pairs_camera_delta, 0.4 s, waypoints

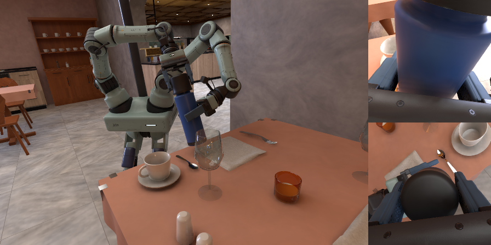R -13 -144 757, 28 93 -22, -96 29 -2, 75. L 4 -22 777, -83 52 -21, -28 -5 96, 77. Camera 1156, -7 -94 -34

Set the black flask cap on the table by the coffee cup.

R: position x=+0 y=-6 z=+0 rotation rx=-5.2 ry=-18.6 rz=-2.3 grip=-10 | L: position x=-1 y=-2 z=-1 rotation rx=+0.0 ry=+0.0 rz=-0.1 grip=-10
